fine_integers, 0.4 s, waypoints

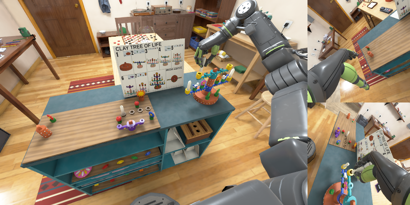R 543 -411 254, 0 0 -100, 39 92 0, 6, tips 15 35 124, 24 54 125, 6 59 125, -10 43 56, -22 42 51. L 377 398 265, 1 0 -100, -100 0 -1, 96, tips 15 12 123, 21 -106 124, 4 -106 125, -13 -107 122, -28 -104 102. Base. Camera 99 -24 535, 67 -21 -71, -30 -95 0
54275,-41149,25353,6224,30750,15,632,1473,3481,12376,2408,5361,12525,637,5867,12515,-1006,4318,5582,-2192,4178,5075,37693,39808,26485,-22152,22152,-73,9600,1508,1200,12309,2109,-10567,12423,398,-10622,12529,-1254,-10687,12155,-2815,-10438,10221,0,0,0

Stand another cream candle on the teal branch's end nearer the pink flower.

54275,-41149,24953,6225,30750,7,0,1666,4988,11865,2209,4625,12245,589,4977,12131,-1038,4259,5607,-2136,4137,5106,37721,39909,26443,-22225,22206,15,9600,1508,1197,12309,2109,-10567,12423,398,-10621,12529,-1254,-10687,12155,-2815,-10438,10221,-5,-59,3
